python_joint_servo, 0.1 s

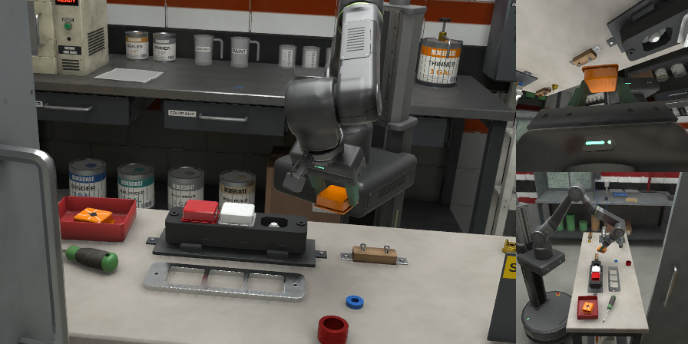R joints -30 48 69 14 96 21, 465 225 145, -58 -6 -82, 11 -99 0, 51. Torso joints 527. Base. Camera 1318 695 546, -75 -56 -36, -62 79 5
arm.servo_j([-0.530, 0.843, 1.199, 0.239, 1.671, 0.372])
arm.gripper.move(0.051)
torso.move(0.527)
base.move(0.000, 0.000, 0.000)

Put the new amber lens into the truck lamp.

arm.servo_j([-0.571, 0.848, 1.221, 0.084, 1.685, 0.128])
arm.gripper.move(0.047)
